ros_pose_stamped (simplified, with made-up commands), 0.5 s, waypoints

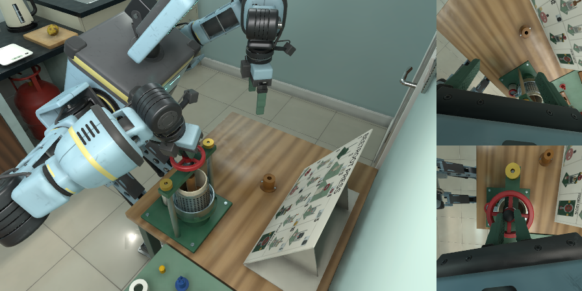R 377 -224 1056, -4 39 -92, 100 10 0, 19. L 468 21 1082, -1 0 -100, 52 -85 0, 102. Base. Camera 684 -656 1578, -32 64 -69, 90 43 -3
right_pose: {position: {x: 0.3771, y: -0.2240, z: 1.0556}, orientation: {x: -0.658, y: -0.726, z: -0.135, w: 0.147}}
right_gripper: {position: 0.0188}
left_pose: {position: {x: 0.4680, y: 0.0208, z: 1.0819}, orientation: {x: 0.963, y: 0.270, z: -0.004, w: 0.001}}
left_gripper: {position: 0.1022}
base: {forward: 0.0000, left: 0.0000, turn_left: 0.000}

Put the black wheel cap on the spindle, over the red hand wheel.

right_pose: {position: {x: 0.3771, y: -0.2240, z: 1.0556}, orientation: {x: -0.658, y: -0.726, z: -0.134, w: 0.147}}
right_gripper: {position: 0.0318}
left_pose: {position: {x: 0.4679, y: 0.0207, z: 1.0818}, orientation: {x: 0.963, y: 0.270, z: -0.004, w: 0.000}}
